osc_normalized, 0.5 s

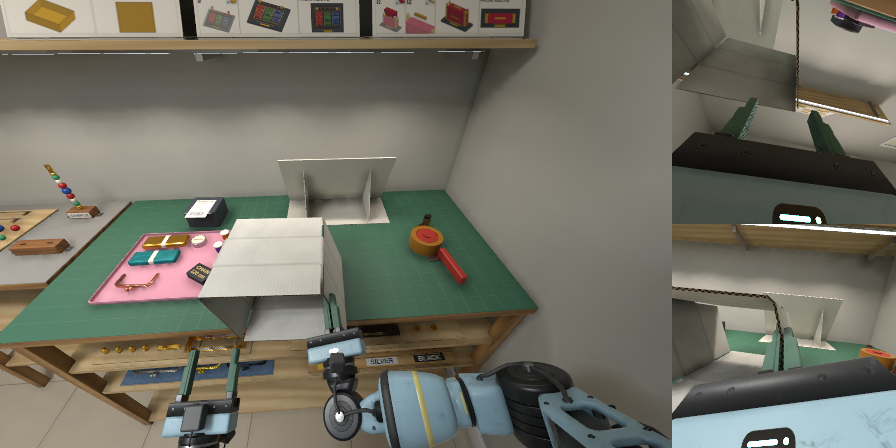R 470 -10 138, 95 10 31, 0 -95 31, 3. L 375 226 106, 95 0 32, 1 100 -1, 71. Base. Camera 137 -5 625, 78 -4 -62, -6 -100 0

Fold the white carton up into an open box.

[-0.003, -0.242, 0.041, 0.445, 0.003, 0.001, 0.99, 0.000, 0.000, 0.000, 0.000, 0.000, 0.000, -0.29, 0.000, 0.000, 0.000]
